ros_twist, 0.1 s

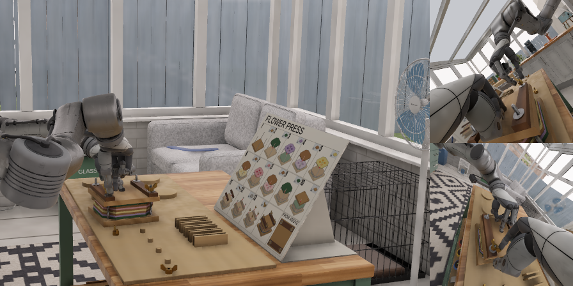R 597 -69 108, 0 4 -100, 52 85 4, 10, tips 16 32 134, 17 70 135, 7 47 73, -11 45 64. L 637 25 82, 24 -53 -81, -32 75 -58, 0, tips 23 -48 87, 18 -55 135, 6 -47 81, -10 -43 72. Base. Camera 274 -1629 526, 34 92 -19, 94 -34 3

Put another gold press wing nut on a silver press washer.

right_twist: {linear: {x: -0.002, y: -0.015, z: 0.004}, angular: {x: -0.08, y: -0.02, z: 0.19}}
right_gripper: {position: 0.027}
right_thumb: {thumb_x: -0.006, thumb_y: -0.035, thumb_z: 0.000}
right_index: {index_x: -0.001, index_y: -0.007, index_z: 0.015}
right_middle: {middle_x: 0.000, middle_y: 0.005, middle_z: 0.022}
right_ring: {ring_x: 0.000, ring_y: -0.005, ring_z: 0.019}
left_twist: {linear: {x: 0.000, y: 0.000, z: 0.000}, angular: {x: 0.00, y: 0.00, z: 0.00}}
left_gripper: {position: 0.000}
left_thumb: {thumb_x: 0.000, thumb_y: 0.000, thumb_z: 0.000}
left_index: {index_x: 0.000, index_y: 0.000, index_z: 0.000}
left_middle: {middle_x: 0.000, middle_y: 0.000, middle_z: 0.000}
left_ring: {ring_x: 0.000, ring_y: 0.000, ring_z: 0.000}
cmd_vel: {linear: {x: 0.000, y: 0.000}, angular: {z: 0.00}}
